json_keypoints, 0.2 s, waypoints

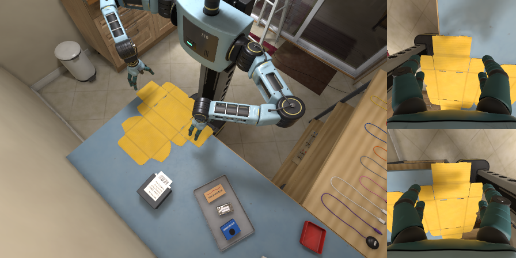R 351 -196 142, -11 1 -99, -99 1 11, 112, tips 19 -64 131, 19 64 131, -19 64 131, -19 -64 131. L 351 233 141, -10 0 -99, 99 1 -10, 112, tips 18 64 132, 19 -64 131, -19 -64 131, -19 64 131. Base. Camera 656 412 963, -31 -23 -93, -66 75 3
{"right": {"points": [364.4, -196.7, 261.3, 416.8, -195.9, 134.9, 285.9, -195.2, 149.2], "thumb": [18.6, -64.0, 131.4], "index": [18.6, 64.3, 131.4], "middle": [-18.6, 64.3, 131.4], "ring": [-18.6, -64.0, 131.3]}, "left": {"points": [363.3, 233.5, 260.3, 416.2, 233.8, 134.1, 285.3, 233.0, 147.9], "thumb": [18.5, 63.8, 131.7], "index": [18.6, -64.4, 131.4], "middle": [-18.6, -64.4, 131.4], "ring": [-18.6, 64.0, 131.1]}, "base": [0.0, 0.0, 0.000]}

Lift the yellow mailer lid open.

{"right": {"points": [397.0, -211.1, 262.6, 429.2, -198.9, 134.9, 321.0, -187.9, 156.9], "thumb": [18.6, -53.0, 131.4], "index": [18.6, 53.9, 131.1], "middle": [-18.6, 53.9, 131.1], "ring": [-18.6, -52.0, 131.3]}, "left": {"points": [349.9, 191.5, 246.1, 395.4, 192.2, 122.0, 284.9, 191.5, 131.0], "thumb": [18.5, 52.8, 131.7], "index": [18.6, -54.1, 131.1], "middle": [-18.6, -54.1, 131.1], "ring": [-18.6, 52.8, 130.8]}}
